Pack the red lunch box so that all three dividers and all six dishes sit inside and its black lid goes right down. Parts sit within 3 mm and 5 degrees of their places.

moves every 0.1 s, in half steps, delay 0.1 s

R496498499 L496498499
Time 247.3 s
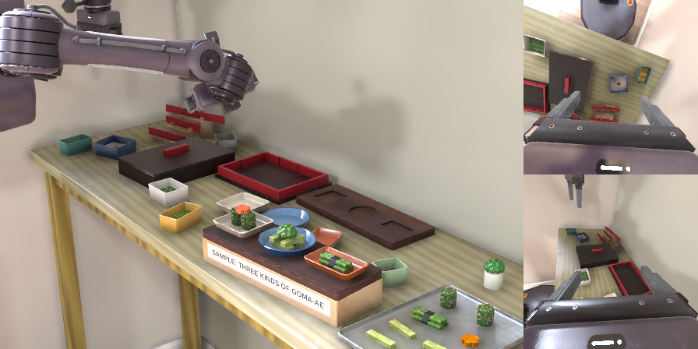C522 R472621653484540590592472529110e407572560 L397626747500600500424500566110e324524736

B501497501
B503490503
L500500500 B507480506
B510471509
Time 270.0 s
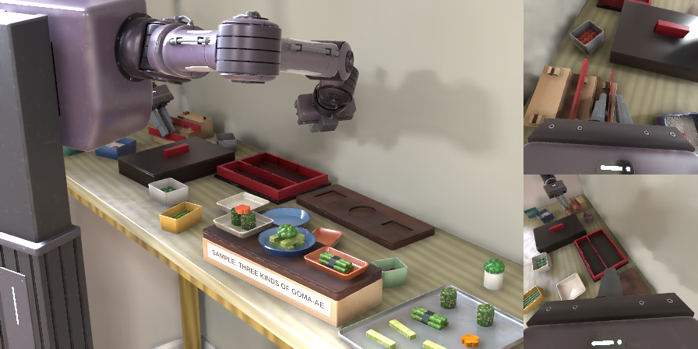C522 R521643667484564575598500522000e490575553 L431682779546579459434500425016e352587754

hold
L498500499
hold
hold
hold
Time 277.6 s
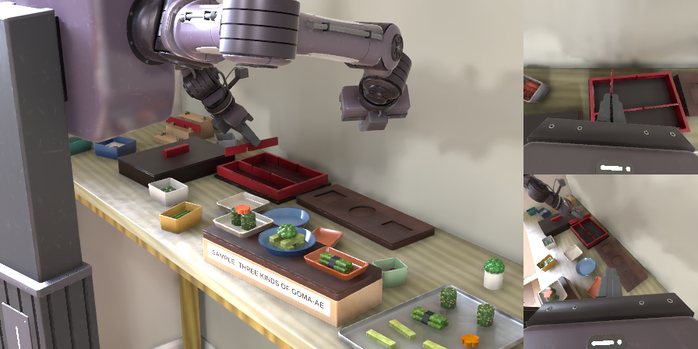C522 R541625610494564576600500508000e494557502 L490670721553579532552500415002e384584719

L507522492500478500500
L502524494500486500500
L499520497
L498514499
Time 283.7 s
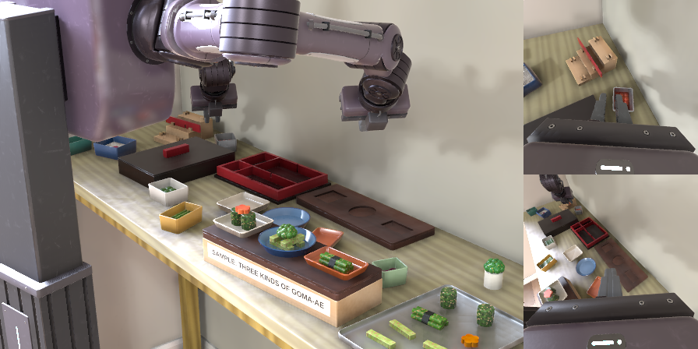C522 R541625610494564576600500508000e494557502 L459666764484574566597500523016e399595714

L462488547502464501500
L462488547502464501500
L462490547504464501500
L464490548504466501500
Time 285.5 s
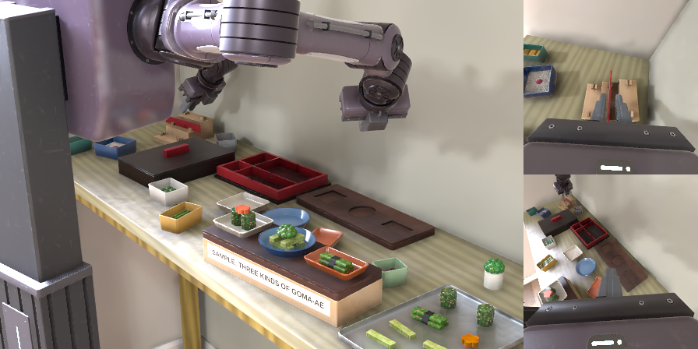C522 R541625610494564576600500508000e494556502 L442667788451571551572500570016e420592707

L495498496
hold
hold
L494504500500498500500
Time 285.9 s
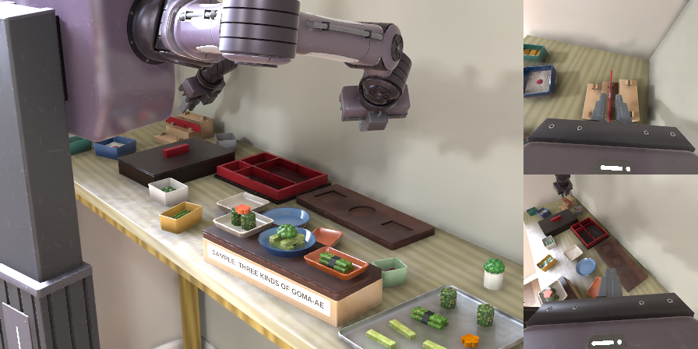C522 R541625610494564576600500508000e494556502 L442667788451571551572500570016e419592707

L489512503
L484522510e497516497
L481530515e492520498
L477530514500498500500e492520498
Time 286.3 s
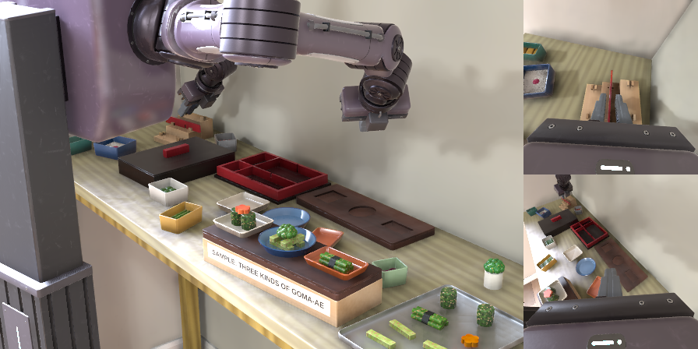C522 R541625610494564576600500508000e494557502 L440672790450571550571500570016e419595706

L479526512e492518498
L485518508e492514500
L491510503e494510500
L496502501e498504499
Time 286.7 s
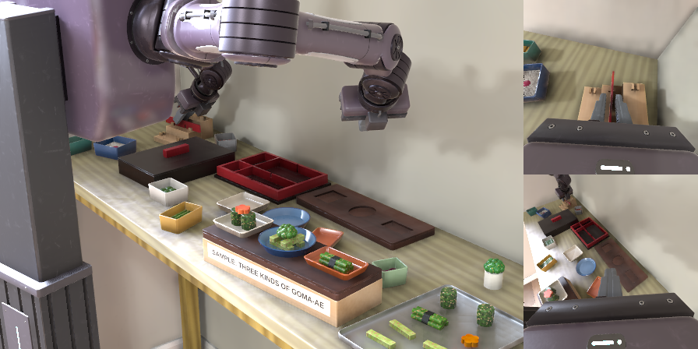C522 R541625610494564576600500508000e494557502 L437677792450571550570500571016e417598706

Le503500499
hold
L497498497501500498484
hold
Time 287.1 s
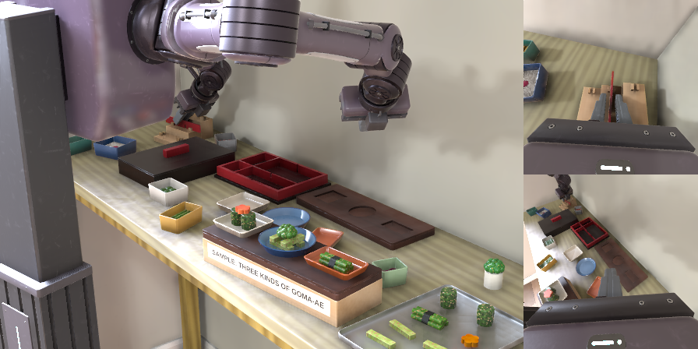C522 R541625610494564576600500508000e494556502 L437677793450571550571500571016e417598706

L495498496500500500500
hold
hold
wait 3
L496496499
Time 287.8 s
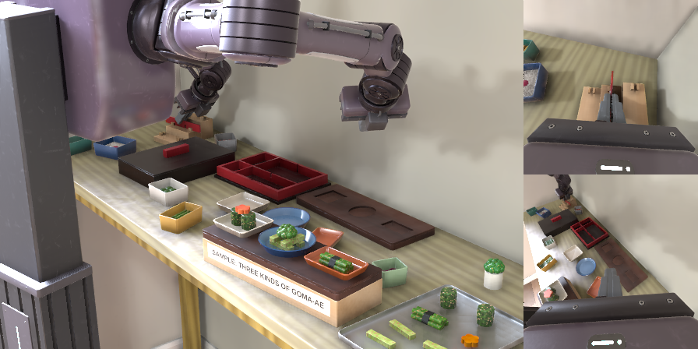C522 R541625610494564576600500508000e494556502 L437677793450571550571500571002e416598706

L497490497e492502504
L500480492500504500500e473504513
L505474485500508500500e466504515
L517468472501516498500
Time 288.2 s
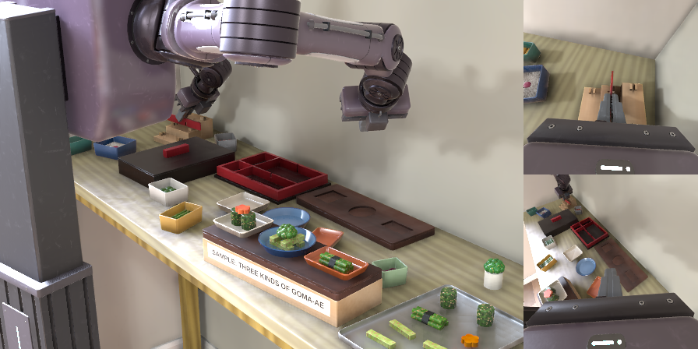C522 R541625610494564576600500508000e494557502 L438674792451571551572500569002e413598708

L529464459500522500500
L537470447500528500500
L544476440500534500500
L547486437497536501500
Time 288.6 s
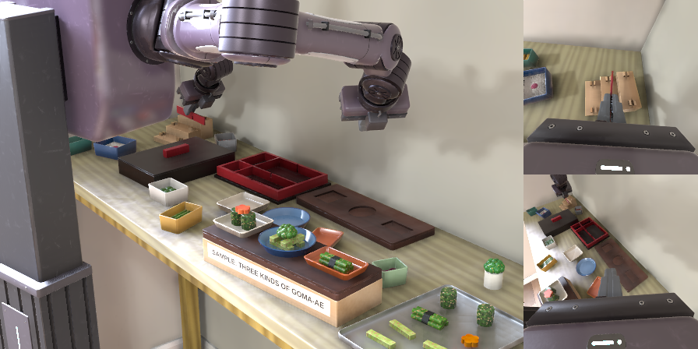C522 R541625610494564576600500508000e494557502 L446667781464570561586499551002e400601711

L547494437497534501500
L547500437500534500500
L549500438500536500500
L547500437500536500500
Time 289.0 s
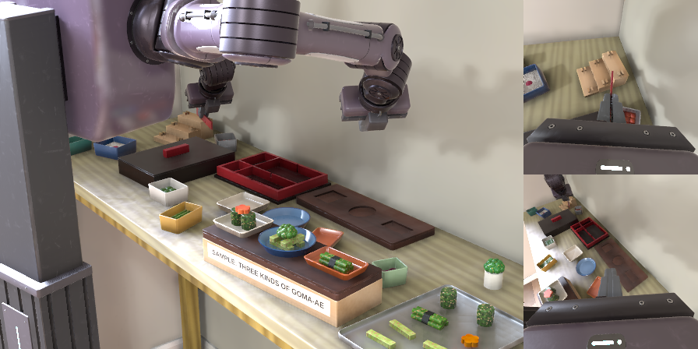C522 R541625610494564576600500508000e494557502 L457666767481571568596500526002e395604711

L547500435498536499500
L547500435498536499500
L549498438500534500500
L549498438500534500500
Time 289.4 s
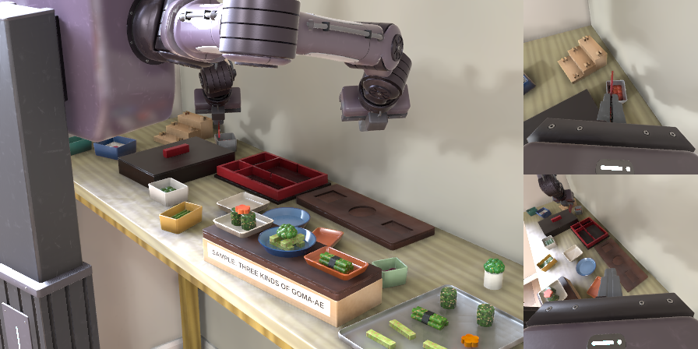C522 R541625610494564576600500508000e494557502 L468666753500571571600500499002e393604712

L547498435500536500500
L547498435501536498500
L547498435499536497500
L545500435498536499500
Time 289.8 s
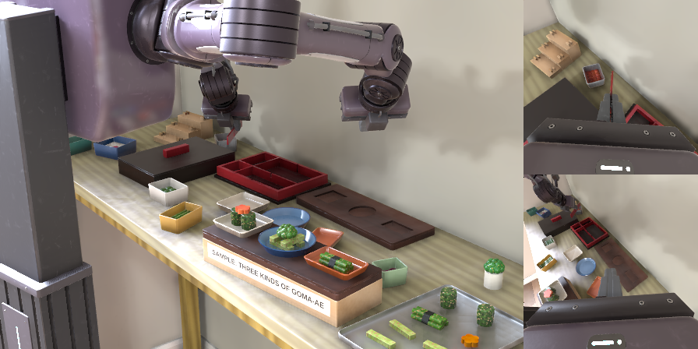C522 R541625610494564576600500508000e494557502 L480666738520571568596500472002e392601713

L547500435500536500500
L548498433500536500500
L547500431500536500500
L546504433500536500500
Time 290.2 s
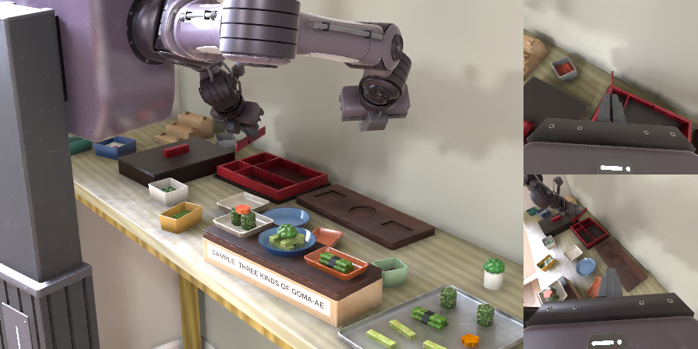C522 R541625610494564576600500508000e494557502 L489666725535571561587500450002e394598714

L545510435501534498500
L542520438499532497500
L536528446498530499500
L525530460500522500500
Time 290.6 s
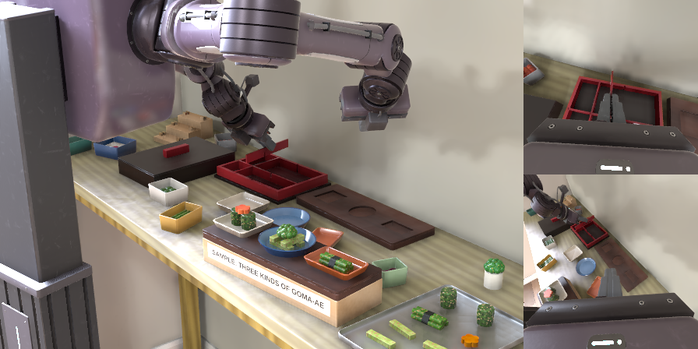C522 R541625610494564576600500508000e494557502 L501671710551571549569500428002e400594714

L515530473500514500500
L506524487
L499514497
L496506499
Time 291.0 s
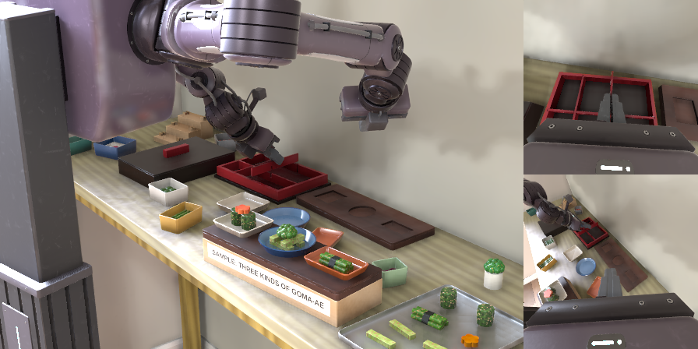C522 R541625610494564576600500508000e494557502 L503677706554571546565500424002e403594713

hold
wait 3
L497500501
hold
L497498501
